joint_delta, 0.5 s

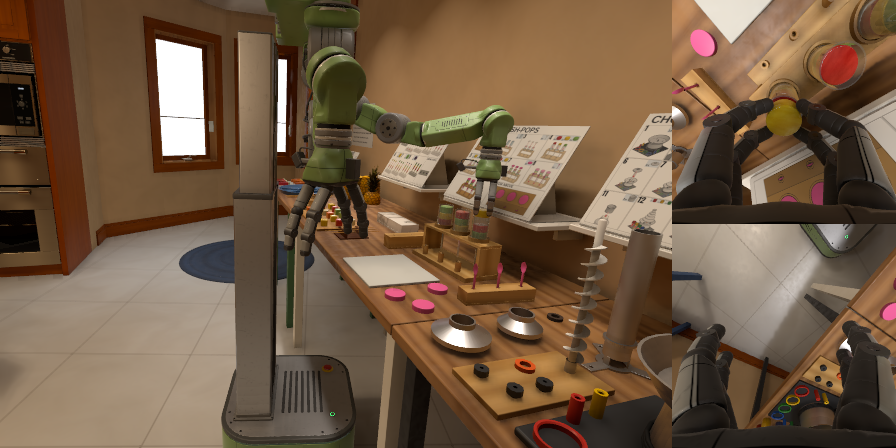R joints 92 -18 79 54 113 156 -24, 67 -603 237, 0 0 -100, 71 70 0, 126, tips 18 -74 147, 18 74 147, -18 74 147, -18 -74 147. L joints -37 48 9 45 135 128 54, 557 -158 203, 0 0 -100, 45 89 0, 24, tips 19 20 146, 18 -19 146, -18 -20 146, -18 19 146. Torso joints 793. Base. Camera 18 -1222 415, 9 97 -24, 100 -8 5

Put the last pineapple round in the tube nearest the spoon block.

Ri500500500m500500500 L500502493498508487509504t500502500i500499500m500499500r500501500 B500500500
